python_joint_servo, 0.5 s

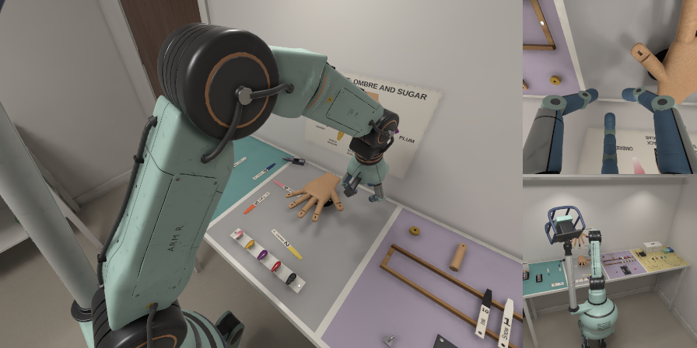R joints 12 17 96 5 39 -77, 541 -111 960, 29 -4 -95, 46 88 10, 41, tips 0 -28 146, 25 14 146, -25 14 146. Torso joints 202. Base. Camera 22 -243 1449, 51 55 -66, 69 -72 -6
arm.servo_j([0.211, 0.303, 1.682, 0.086, 0.680, -1.338])
arm.gripper.move(0.041)
arm.move_thumb(0.000, -0.028, 0.146)
arm.move_index(0.025, 0.014, 0.146)
arm.move_middle(-0.025, 0.014, 0.146)
torso.move(0.202)
base.move(0.000, 0.000, 0.000)

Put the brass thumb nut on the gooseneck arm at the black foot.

arm.servo_j([0.366, 0.553, 1.362, 0.088, 0.840, -1.086])
arm.move_middle(-0.024, 0.014, 0.146)
